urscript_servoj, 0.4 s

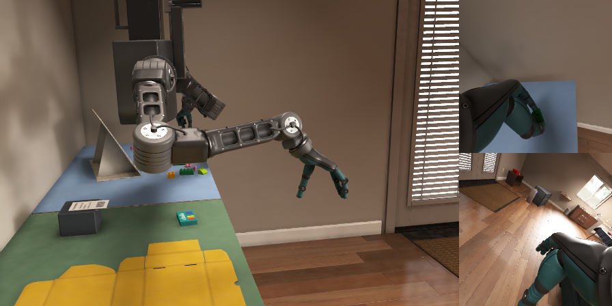R joints 0 65 -6 114 48 -61 28, 506 -407 927, 0 0 -100, 100 0 0, 96, tips 15 -12 123, 21 106 124, 4 106 125, -13 107 122. L joints 45 35 102 75 -58 -58 27, 66 901 887, 12 11 -99, 69 -72 0, 14, tips 15 -26 124, 16 -67 125, 7 -43 65, -10 -41 57. Torso joints 455. Base. Camera 211 -1576 1334, 4 97 -23, 100 -4 -3
servoj([-0.0062, 1.1303, -0.1062, 1.9893, 0.8371, -1.0672, 0.4851]) # right
rq_move(0) # right
set_thumb([0.015, -0.012, 0.123]) # right
set_index([0.021, 0.106, 0.124]) # right
set_middle([0.004, 0.106, 0.125]) # right
set_ring([-0.013, 0.107, 0.122]) # right
servoj([0.7803, 0.6052, 1.7817, 1.3046, -1.0062, -1.0044, 0.4690]) # left
rq_move(217) # left
set_thumb([0.015, -0.026, 0.124]) # left
set_index([0.016, -0.067, 0.125]) # left
set_middle([0.007, -0.043, 0.065]) # left
set_ring([-0.010, -0.041, 0.057]) # left
set_torso([0.455])
set_base([0.000, 0.000, 0.0000])

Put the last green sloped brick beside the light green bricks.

servoj([-0.0076, 1.1304, -0.1052, 1.9898, 0.8378, -1.0664, 0.4853]) # right
servoj([0.8468, 0.7667, 1.6364, 1.0951, -1.4555, -1.3664, 1.1050]) # left
rq_move(255) # left
set_thumb([0.016, -0.039, 0.121]) # left
set_index([0.017, -0.054, 0.122]) # left
set_middle([0.007, -0.044, 0.063]) # left
set_ring([-0.010, -0.042, 0.057]) # left
set_base([0.000, 0.000, 0.0001])
